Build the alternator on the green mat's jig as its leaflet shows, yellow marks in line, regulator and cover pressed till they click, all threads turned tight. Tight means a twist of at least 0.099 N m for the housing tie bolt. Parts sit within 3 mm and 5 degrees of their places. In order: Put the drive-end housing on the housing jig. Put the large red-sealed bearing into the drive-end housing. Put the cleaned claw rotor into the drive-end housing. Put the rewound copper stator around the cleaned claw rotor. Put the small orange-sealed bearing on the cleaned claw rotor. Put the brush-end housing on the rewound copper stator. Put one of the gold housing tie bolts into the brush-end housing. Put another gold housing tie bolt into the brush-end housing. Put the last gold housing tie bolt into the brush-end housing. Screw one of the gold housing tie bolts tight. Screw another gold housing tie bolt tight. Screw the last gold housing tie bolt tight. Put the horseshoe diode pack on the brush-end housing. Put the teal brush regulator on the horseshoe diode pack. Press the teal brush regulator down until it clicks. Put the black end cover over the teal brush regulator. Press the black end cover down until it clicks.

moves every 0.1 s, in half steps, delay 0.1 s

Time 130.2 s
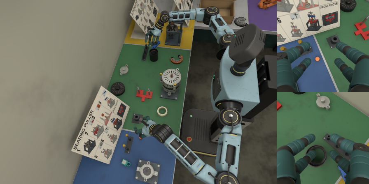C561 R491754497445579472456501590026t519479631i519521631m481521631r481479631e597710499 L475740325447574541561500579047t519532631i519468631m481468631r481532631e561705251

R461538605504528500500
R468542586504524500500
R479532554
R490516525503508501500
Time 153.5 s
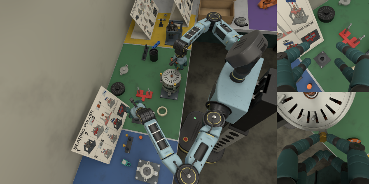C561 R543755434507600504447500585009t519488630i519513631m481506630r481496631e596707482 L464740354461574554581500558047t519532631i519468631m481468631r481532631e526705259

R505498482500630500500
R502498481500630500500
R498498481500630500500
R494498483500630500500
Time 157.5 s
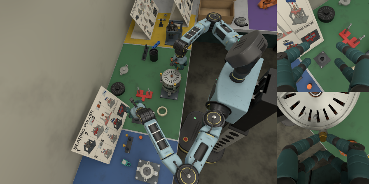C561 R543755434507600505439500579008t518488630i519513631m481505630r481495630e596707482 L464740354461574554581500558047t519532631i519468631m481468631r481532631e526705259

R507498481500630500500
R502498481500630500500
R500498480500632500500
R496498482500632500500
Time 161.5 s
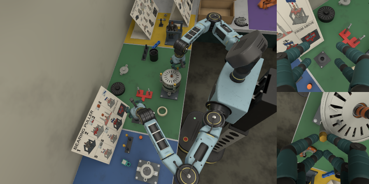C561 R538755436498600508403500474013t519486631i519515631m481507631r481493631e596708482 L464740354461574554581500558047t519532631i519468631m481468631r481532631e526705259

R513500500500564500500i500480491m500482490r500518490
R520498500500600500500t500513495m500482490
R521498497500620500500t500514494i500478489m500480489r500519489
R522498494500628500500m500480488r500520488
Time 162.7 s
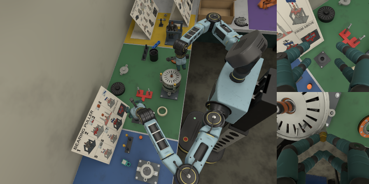C561 R544755431509600500503500600008t519488630i519513630m481505630r481495630e596708482 L464740354461574554581500558047t519532631i519468631m481468631r481532631e526705259

R494498483501630502500e504498503
R491498486498630501500
R490498487498630501500
R491498491500608500500t500507497i500488495m500489495r500510495
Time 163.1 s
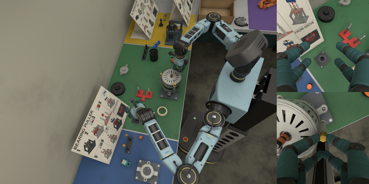C561 R542755428506600494573500568008t519488630i519513630m481505630r481495630e596707482 L464740354461574554581500558047t519532631i519468631m481468631r481532631e526704258

R496496495500566500500t500501500i500501500m500500501r500499500
Rt500498500i500503500m500502500r500498500
Rt500497500i500504500m500504500r500496500
Rt500495500i500506500m500509500r500491500
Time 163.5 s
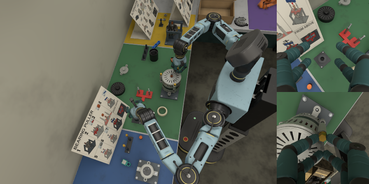C561 R541755427503600492596500527012t519486631i519514631m481507631r481493630e596708482 L464740354461574554581500558047t519532631i519468631m481468631r481532631e526704258

Rt500494500i500503500m500510500r500491500
Rt500497500r500492500
Rt500500501m500505500r500495500
R503498501500492500500m500502501r500497501
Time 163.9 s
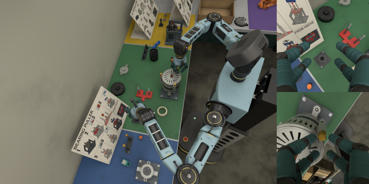C561 R541755427503600492596500526022t519480631i519518631m481516630r481484630e597708482 L464740354461574554581500558047t519532631i519468631m481468631r481532631e526704259

R508496503500456500500t500501500m500501501
R514496507500416500500
R518498509500386500500
R517498512500374500500
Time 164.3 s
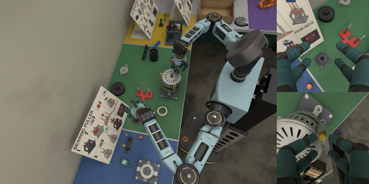C561 R542754428504600492588500547020t519482631i519518631m481518631r481481631e596708482 L464740354461574554581500558047t519532631i519468631m481468631r481532631e526704259

R514498516500370500500
R510498517500370500500e501496502
R507500519500370500500e501492502
R503500521500370500500
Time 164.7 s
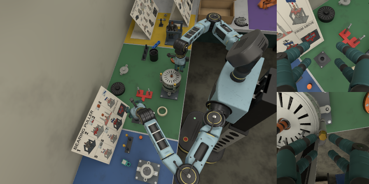C561 R544754430508600497531500595020t519482631i519518631m481518631r481481631e596708482 L464740354461574554581500558047t519532631i519468631m481468631r481532631e526704259

R500500520500370500500
R495498518500370500500
R492498515500370500500
R489500514500368500500
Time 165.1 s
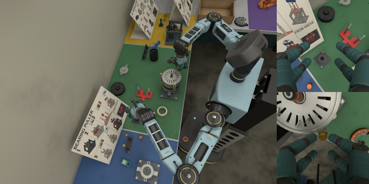C561 R543754434508600504455500589020t519482631i519518631m481518631r481481631e596707482 L464740354461574554581500558047t519532631i519468631m481468631r481532631e526705259

R487500510500368500500
R486502509500370500500t500504500i500496500m500494500r500505500
R485502505500370500500
R484504503500378500500t500505500i500496500m500494500r500505500e500494500
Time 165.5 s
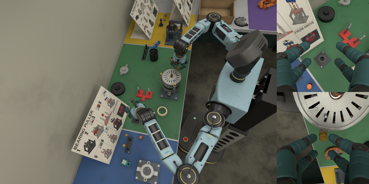C561 R541754436503600508405500531019t519482631i519517631m481517631r481482631e596708482 L464740354461574554581500558047t519532631i519468631m481468631r481532631e526705259

R489502501500414500500t500505500i500501500m500494500r500505500e500494500
Rt500502500m500494500r500505500
Rt500499500m500494500r500505500
R502500499m500494500r500505500
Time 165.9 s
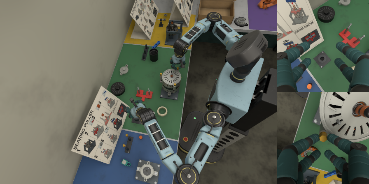C561 R538755436498600508403500476013t519487631i519516631m481510631r481488631e596707482 L464740354461574554581500558047t519532631i519468631m481468631r481532631e526705259

Rr500505500
Rt500501500m500498499r500501500
Rt500508498i500490497m500490495r500509496
R504500500500508500500t500505500i500496500m500498499r500504499
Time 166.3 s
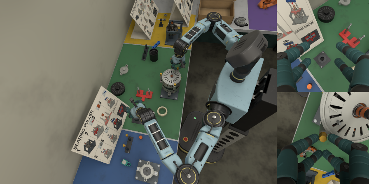C561 R538755436498600508403500475015t519486631i519517631m481506632r481492632e596707482 L464740354461574554581500558047t519532631i519468631m481468631r481532631e526705259

R509500500500542500500t500499500i500497501m500499500
R513500500500582500500t500505498i500494498m500492496r500509496
R519500498500612500500t500511495i500484493m500482491r500517491
R521500497500626500500t500517492i500478488m500475485r500524486
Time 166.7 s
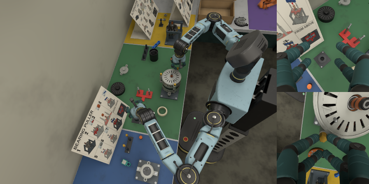C561 R540755436501600508400500504010t519487631i519514631m481505631r481493631e596707482 L464740354461574554581500558047t519532631i519468631m481468631r481532631e526705259

R521498492500630500500
R519498489500630500500i500478489
R516498488500630500500
R515498484500630500500e500496500
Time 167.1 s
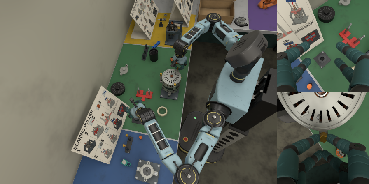C561 R543755434507600506432500573008t519489630i519513630m481504631r481494631e596708482 L464740354461574554581500558047t519532631i519468631m481468631r481532631e526705259

R512498483500632500500
R508498483500632500500
R505498482500632500500
R500498482500630500500
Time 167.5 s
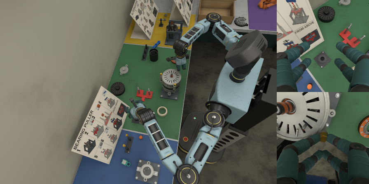C561 R544755431509600500504500600008t519489630i519513630m481504631r481494631e596708482 L464740354461574554581500558047t519532631i519468631m481468631r481532631e526705258

R499498483500630500500
R495498485500630500500
R491498486500630500500
R490496489500624500500t500511495i500483492m500482490r500518490e504494503
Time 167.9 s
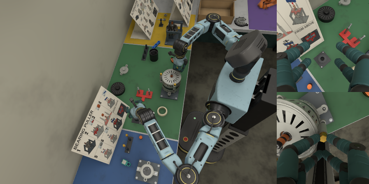C561 R542755428506600494573500568008t519489630i519513630m481504631r481494631e596709482 L464740354461574554581500558047t519532631i519468631m481468631r481532631e526705258

R495496494501588502500t500504499i500494498m500494497r500506497
R500496496501546502500t500499500i500501500m500501500r500499500
Rt500498500i500504500m500503500r500497500
R504496498t500496499i500506500m500505500r500495500
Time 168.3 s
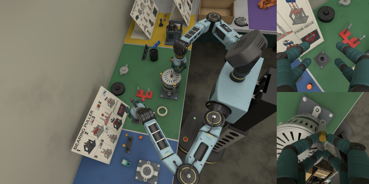C561 R541755427502600492596500527012t519486631i519514631m481506631r481492631e596708482 L464740354461574554581500558047t519532631i519468631m481468631r481532631e526704258

Rt500494499i500508500m500512499r500490499
Rt500494500i500503501m500511500r500491500
Rt500498501i500500501
Rt500501500i500498500m500504500
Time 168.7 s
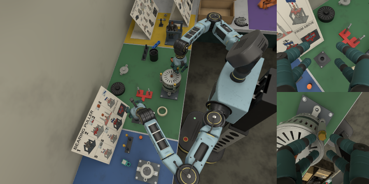C561 R541755427502600492596500526024t519480631i519520631m481516631r481483631e596708482 L464740354461574554581500558047t519532631i519468631m481468631r481532631e526705259

R505498502500476500500t500502500
R513496505500434500500
R517496508500398500500
R517498512500378500500
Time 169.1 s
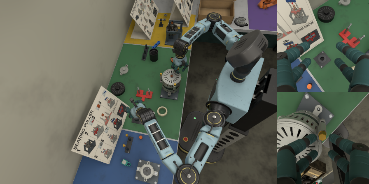C561 R542754428504600493588500547021t519481631i519518631m481518631r481482631e596708482 L464740354461574554581500558047t519532631i519468631m481468631r481532631e526705259

R516500515500372500500
R512500516500370500500
R509498518500370500500
R505498520500370500500e497492499
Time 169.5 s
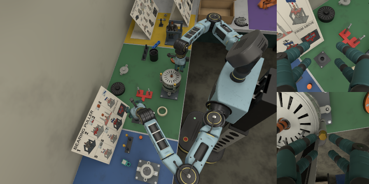C561 R544754430508600497531500595021t519481631i519518631m481519631r481482631e596708482 L464740354461574554581500558047t519532631i519468631m481468631r481532631e526705259

R500498520500370500500
R498500519500370500500
R492500517500370500500
R492500515500370500500
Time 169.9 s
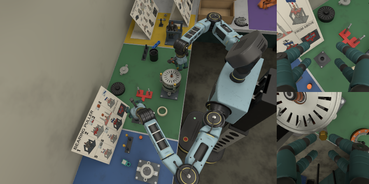C561 R543754434507600504455500589021t519481631i519518631m481519631r481482631e596708482 L464740354461574554581500558047t519532631i519468631m481468631r481532631e526705259

R488500512500370500500
R487500510500368500500
R486502507500368500500t500504500i500496500m500495500r500505500
R484504503500370500500e500496500
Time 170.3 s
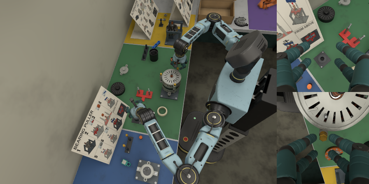C561 R541754436503600508405500531020t519482631i519518631m481518631r481482631e596708482 L464740354461574554581500558047t519532631i519468631m481468631r481532631e526705259

R487504500501394502500t500504500i500496500m500495500r500505500
R493502499501436502500t500504500i500501500m500495500r500505500
Rt500504500m500495500r500505500
Rt500499500m500495500r500505500
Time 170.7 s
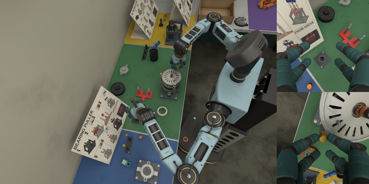C561 R538755436498600508403500475013t519486631i519516631m481512631r481488631e596707482 L464740354461574554581500558047t519532631i519468631m481468631r481532631e526705259

Rm500495500r500505500
Rm500495500r500505500
R503498501500502500500t500501500i500499500m500499500r500501500
Rt500507498i500490497m500492496r500509496
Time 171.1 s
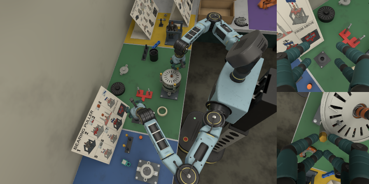C561 R538755436498600508403500474016t519485631i519517631m481507631r481493632e596707482 L464740354461574554581500558047t519532631i519468631m481468631r481532631e526705259

R507498501500524500500t500513495i500481493m500483491r500517490
R512500501500564500500t500516493i500477489m500478487r500523486
R517500499500600500500r500521487
R521498497500620500500r500521487
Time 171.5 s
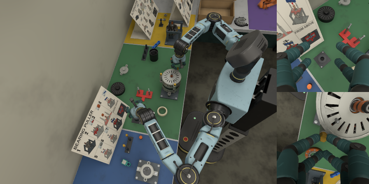C561 R539755436500600508400500496009t519489630i519513630m481506630r481495630e596708482 L464740354461574554581500558047t519532631i519468631m481468631r481532631e526705259

R521498492500628500500
R520498491500630500500
R516498488500630500500e501496502
R516498486500630500500
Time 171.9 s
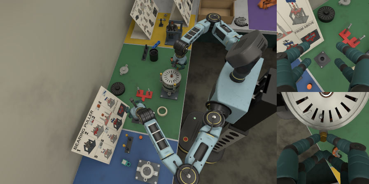C561 R542755435506600507425500566008t519489630i519513630m481505630r481495630e596708482 L464740354461574554581500558047t519532631i519468631m481468631r481532631e526705259

R512498483500630500500
R509498482500630500500
R507498481500630500500
R502498481500632500500
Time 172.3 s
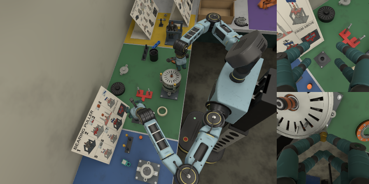C561 R544755432509600501493500600008t519489630i519513630m481505630r481495630e596708482 L464740354461574554581500558047t519532631i519468631m481468631r481532631e526705259

R499498483500632500500
R497498484500630500500
R493498486501630502500
R491498486501630502500e504492503
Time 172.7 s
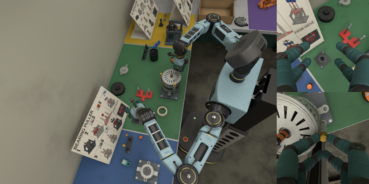C561 R542755429507600495566499575008t519489630i519513630m481505630r481495630e596709482 L464740354461574554581500558047t519532631i519468631m481468631r481532631e526705258

R493498490499608503500t500507497i500489495m500489494r500511494e505494502
R497496495498566501500t500501500i500501500m500499500r500499500
Rt500498500i500502500m500502500r500498500
Rt500497500i500504500m500504500r500496500
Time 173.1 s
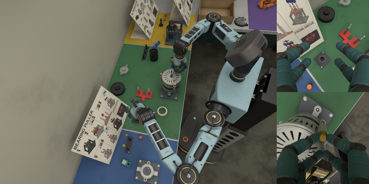C561 R541755427502600491596500528011t519487631i519514630m481506630r481493630e597708482 L464740354461574554581500558047t519532631i519468631m481468631r481532631e526704258

Rt500495499i500507500m500510500r500490500
Rt499494499i500505500m500510500
Rt499496500i500501500r500492500
Rt499500501i500499501
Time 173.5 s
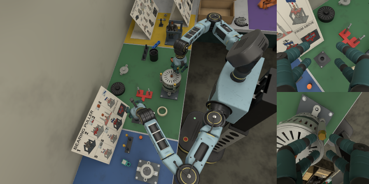C561 R541755427502600491596500526023t519481630i519520630m481515631r481485631e597708482 L464740354461574554581500558047t519532631i519468631m481468631r481532631e526704259

R503498501500494500500m500502501
R508496503500456500500
R514496507500414500500
R518496509500384500500r500499501
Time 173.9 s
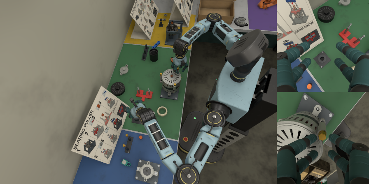C561 R541754427504600492592500540021t518481631i519518631m481518631r481482630e596708482 L464740354461574554581500558047t519532631i519468631m481468631r481532631e526704259

R517498512500374500500
R514498516500372500500
R510500517500370500500
R507500519500370500500
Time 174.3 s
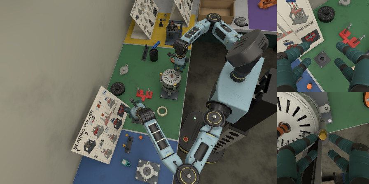C561 R544754430508600496540500592021t518481631i519518631m481518631r481481631e596708482 L464740354461574554581500558047t519532631i519468631m481468631r481532631e526704259

R503500521500370500500
R500498520500370500500
R496498520500370500500e501490502
R492500517500370500500
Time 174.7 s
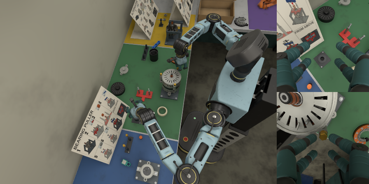C561 R544754433508600503464500593021t518481631i519518631m481518631r481481631e596709482 L464740354461574554581500558047t519532631i519468631m481468631r481532631e526704259

R489500514500370500500
R487500510500368500500
R486502507500368500500t500505500i500495500m500494500r500506500
R484504503500370500500
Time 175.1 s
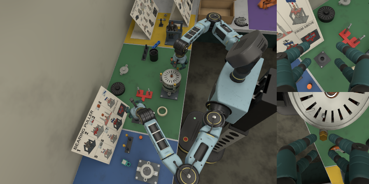C561 R541754436504600508408500540020t518482631i519518631m481518631r481481631e596708482 L464740354461574554581500558047t519532631i519468631m481468631r481532631e526705259

R483504501500378500500t500505500i500495500m500494500r500506500
R489502501500414500500t500505500i500500499m500494500r500506500
Rt500501500m500494500r500506500
Ri500501500m500494500r500506500
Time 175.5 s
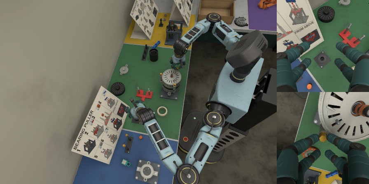C561 R538755436498600508403500477013t518487632i519515631m481511632r481489632e596708482 L464740354461574554581500558047t519532631i519468631m481468631r481532631e526705259

Rm500494499r500506499
Rt500506498i500495498m500494497r500506497
Rt500512495i500485494m500487492r500513492
Rt500516493i500480491m500481489r500519489
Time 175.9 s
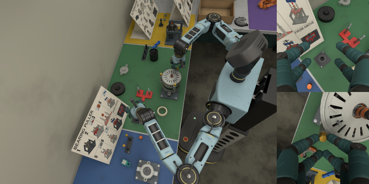C561 R538755436498600508403500474011t518487631i519514630m481506631r481493631e596708482 L464740354461574554581500558047t519532631i519468631m481468631r481532631e526705259

R504500500500508500500t500516492i500479490m500480488r500520488
R509498500500544500500i500478490m500480488r500520488
R515498499500584500500t500513494i500482491m500483490r500517490
R519498498500612500500t500508497i500489496m500490495r500510495
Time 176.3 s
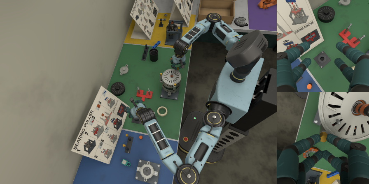C561 R539755436499600509401500488008t518489630i519514630m481505630r481494630e596708482 L464740354461574554581500558047t519532631i519468631m481468631r481532631e526705259

R520498495501624502500t500510496i500486494m500487493r500513493e501494502
R521498492501630502500t500512495i500483493m500485492r500515492
R519498489500632500500t500513494i500481491m500483490r500517490
R516498486500632500500t500514494i500479490m500481489r500519489
